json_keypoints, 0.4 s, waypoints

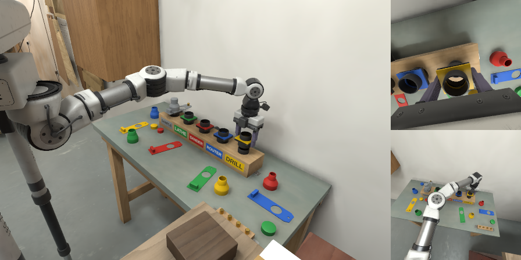R 913 45 126, 0 0 -100, 40 -92 0, 65. Base. Camera 416 -662 640, 32 81 -49, 94 -35 3
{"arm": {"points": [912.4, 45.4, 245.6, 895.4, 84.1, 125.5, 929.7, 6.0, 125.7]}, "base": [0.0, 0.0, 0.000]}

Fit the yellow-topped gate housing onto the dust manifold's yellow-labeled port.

{"arm": {"points": [912.1, 43.2, 227.5, 898.4, 77.7, 107.5, 927.5, 9.6, 107.5]}}
